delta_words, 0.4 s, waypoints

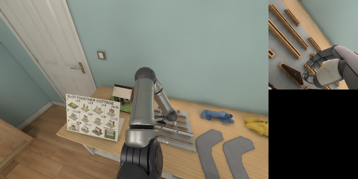R 228 628 398, 0 100 0, 27 0 96, 15, tips 13 25 104, 20 53 105, 5 53 105, -8 34 56. Base. Head -75 40. Camera 714, 0 64 76, 100 0 0

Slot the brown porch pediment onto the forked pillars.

R down 23 near 1 tipaway 0 open 1t500500500i500501500m500500500r500500500 B500500500 E501500
